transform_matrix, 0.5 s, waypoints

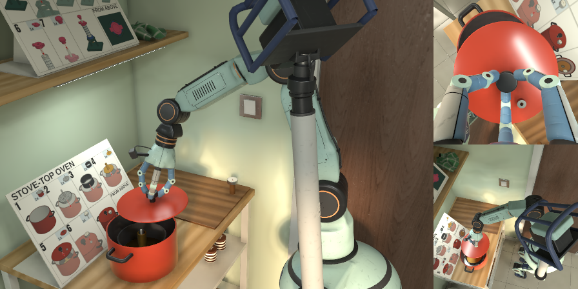R 421 204 214, 14 30 -94, 58 -79 -17, 29, tips 0 -20 145, 19 12 146, -22 13 146. Base. Camera -399 1048 900, 52 -75 -42, -82 -57 0
matrix: 0.800 0.584 0.138 0.421 0.529 -0.794 0.298 0.204 0.283 -0.165 -0.945 0.214; gripper: 0.029; thumb: 0.000 -0.020 0.145; index: 0.019 0.012 0.146; middle: -0.022 0.013 0.146
base: 0.000 0.000 0.000

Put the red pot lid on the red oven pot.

matrix: 0.766 0.632 0.119 0.420 0.577 -0.757 0.306 0.260 0.283 -0.165 -0.945 0.197; gripper: 0.015; thumb: 0.000 0.003 0.133; index: -0.009 -0.006 0.126; middle: 0.009 -0.005 0.126
